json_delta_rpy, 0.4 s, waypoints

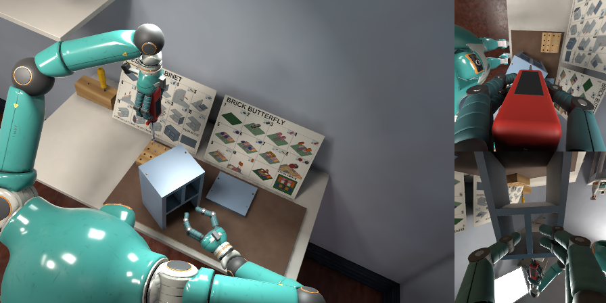R 321 -162 164, 46 89 -1, -89 46 0, 30, tips 0 -24 145, 12 22 146, -12 23 146. L 419 39 492, -2 0 -100, 100 -4 -2, 35, tips 0 25 145, 12 -27 146, -12 -27 146. Base. Camera -190 -337 1284, 58 12 -80, 38 -91 13

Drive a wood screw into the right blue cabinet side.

{"right": {"position": {"x": 0.0, "y": -0.3, "z": -0.1}, "rotation": {"roll": 0.0, "pitch": 0.2, "yaw": 0.0}, "grip": 0.24, "thumb": {"thumb_x": 0.0, "thumb_y": -0.2, "thumb_z": -0.1}, "index": {"index_x": 0.0, "index_y": 0.5, "index_z": -0.1}, "middle": {"middle_x": 0.0, "middle_y": 0.4, "middle_z": 0.1}}, "left": {"position": {"x": -72.3, "y": -16.4, "z": -8.5}, "rotation": {"roll": 0.1, "pitch": 0.6, "yaw": -0.5}, "grip": 0.16, "thumb": {"thumb_x": 0.0, "thumb_y": -34.1, "thumb_z": -16.1}, "index": {"index_x": 0.0, "index_y": 30.9, "index_z": -12.0}, "middle": {"middle_x": 0.0, "middle_y": 30.9, "middle_z": -12.0}}}
